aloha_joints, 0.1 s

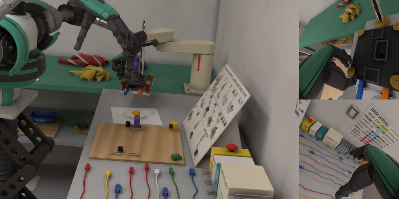R joints 11 98 36 94 97 -95 9, 393 -472 456, 0 0 -100, 100 0 0, 96, tips 15 -12 123, 21 106 124, 4 106 125, -13 107 122, -28 104 102. L joints 112 75 -117 111 -101 115 -20, 363 430 133, 0 0 -100, 60 -80 0, 31, tips 15 -24 124, 24 -70 126, 7 -70 125, -10 -41 66, -22 -39 59. Torso joints 296. Base. Camera 566 -1638 713, -4 95 -31, 99 7 8
[1.956, 1.305, -2.035, 1.930, -1.762, 2.008, -0.348, 0.33, 0.015, -0.024, 0.124, 0.024, -0.070, 0.126, 0.007, -0.070, 0.125, -0.010, -0.041, 0.066, -0.022, -0.039, 0.059, 0.194, 1.704, 0.634, 1.647, 1.693, -1.663, 0.155, 1.00, 0.015, -0.012, 0.123, 0.021, 0.106, 0.124, 0.004, 0.106, 0.125, -0.013, 0.107, 0.122, -0.028, 0.104, 0.102, 0.296, 0.000, 0.000, 0.000]

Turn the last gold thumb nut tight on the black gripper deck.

[1.952, 1.302, -2.036, 1.928, -1.762, 2.003, -0.346, 0.22, 0.015, -0.028, 0.124, 0.024, -0.065, 0.125, 0.007, -0.064, 0.125, -0.010, -0.041, 0.066, -0.021, -0.039, 0.058, 0.195, 1.703, 0.635, 1.646, 1.693, -1.664, 0.155, 1.00, 0.015, -0.012, 0.123, 0.021, 0.106, 0.124, 0.004, 0.106, 0.125, -0.013, 0.107, 0.122, -0.028, 0.104, 0.102, 0.296, 0.000, 0.000, 0.000]
